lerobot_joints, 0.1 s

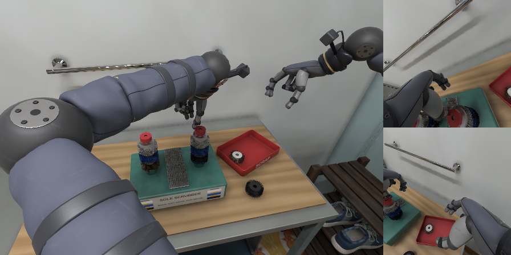R joints 90 51 -68 102 -97 69 -126, 577 -145 282, -5 43 -90, 99 11 0, 65, tips 15 7 124, 24 86 125, 7 86 125, -10 40 66, -21 39 59. L joints 110 30 -101 94 71 -78 78, 616 111 225, 0 0 -100, -98 -19 0, 40, tips 3 -22 122, 23 -78 125, 7 -77 125, -10 -40 66, -21 -39 60. Torso joints 627. Base. Camera 132 268 576, 77 -24 -60, -29 -96 0
{"right_j1.pos": 90.1, "right_j2.pos": 50.9, "right_j3.pos": -67.8, "right_j4.pos": 102.2, "right_j5.pos": -96.6, "right_j6.pos": 69.4, "right_j7.pos": -125.6, "right_grip.pos": 67, "right_thumb_x.pos": 15.1, "right_thumb_y.pos": 6.7, "right_thumb_z.pos": 124.2, "right_index_x.pos": 23.9, "right_index_y.pos": 86.1, "right_index_z.pos": 125.3, "right_middle_x.pos": 6.7, "right_middle_y.pos": 86.4, "right_middle_z.pos": 125.2, "right_ring_x.pos": -9.8, "right_ring_y.pos": 40.2, "right_ring_z.pos": 65.8, "right_little_x.pos": -21.0, "right_little_y.pos": 39.2, "right_little_z.pos": 59.3, "left_j1.pos": 110.3, "left_j2.pos": 29.7, "left_j3.pos": -101.2, "left_j4.pos": 94.2, "left_j5.pos": 71.2, "left_j6.pos": -78.3, "left_j7.pos": 77.8, "left_grip.pos": 42, "left_thumb_x.pos": 3.4, "left_thumb_y.pos": -22.3, "left_thumb_z.pos": 122.3, "left_index_x.pos": 23.3, "left_index_y.pos": -77.6, "left_index_z.pos": 125.3, "left_middle_x.pos": 6.5, "left_middle_y.pos": -76.9, "left_middle_z.pos": 125.0, "left_ring_x.pos": -9.9, "left_ring_y.pos": -40.1, "left_ring_z.pos": 65.9, "left_little_x.pos": -21.4, "left_little_y.pos": -38.8, "left_little_z.pos": 59.8, "t1.pos": 626.5, "forward.pos": 0.0, "left.pos": 0.0, "turn_left.pos": 0.0}

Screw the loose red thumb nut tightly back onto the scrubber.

{"right_j1.pos": 90.1, "right_j2.pos": 51.1, "right_j3.pos": -67.7, "right_j4.pos": 102.4, "right_j5.pos": -96.6, "right_j6.pos": 69.5, "right_j7.pos": -125.5, "right_grip.pos": 67, "right_thumb_x.pos": 15.1, "right_thumb_y.pos": 6.0, "right_thumb_z.pos": 124.2, "right_index_x.pos": 23.9, "right_index_y.pos": 86.3, "right_index_z.pos": 125.3, "right_middle_x.pos": 6.7, "right_middle_y.pos": 86.2, "right_middle_z.pos": 125.2, "right_ring_x.pos": -9.8, "right_ring_y.pos": 40.8, "right_ring_z.pos": 65.3, "right_little_x.pos": -21.5, "right_little_y.pos": 39.8, "right_little_z.pos": 59.2, "left_j1.pos": 111.0, "left_j2.pos": 27.6, "left_j3.pos": -101.4, "left_j4.pos": 96.1, "left_j5.pos": 71.1, "left_j6.pos": -83.8, "left_j7.pos": 87.2, "left_grip.pos": 42, "left_thumb_x.pos": 15.4, "left_thumb_y.pos": -22.3, "left_thumb_z.pos": 124.3, "left_index_x.pos": 23.4, "left_index_y.pos": -77.9, "left_index_z.pos": 125.3, "left_middle_x.pos": 6.5, "left_middle_y.pos": -76.6, "left_middle_z.pos": 124.9, "left_ring_x.pos": -10.0, "left_ring_y.pos": -40.0, "left_ring_z.pos": 65.9, "left_little_x.pos": -21.2, "left_little_y.pos": -38.9, "left_little_z.pos": 59.8, "t1.pos": 626.5, "forward.pos": 0.1, "left.pos": 0.0, "turn_left.pos": 0.0}
